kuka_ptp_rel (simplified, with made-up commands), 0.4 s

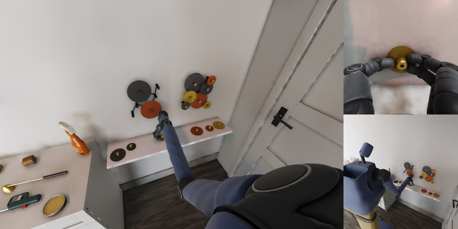R joints 25 3 11 81 0 -101 -90, 864 -369 7, 8 2 -100, 18 98 3, 31, tips 0 -27 158, 15 26 160, -15 26 160. Torso joints 937. Base. Head -30 38. Camera 132 -48 885, 68 -39 -62, -50 -87 0

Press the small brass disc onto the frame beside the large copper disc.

GRIP(20.8)
SET_thumb({thumb_x 0.0, thumb_y 5.1, thumb_z -0.2})
SET_index({index_x 0.0, index_y -4.9, index_z -0.1})
SET_middle({middle_x 0.0, middle_y -5.1, middle_z 0.1})
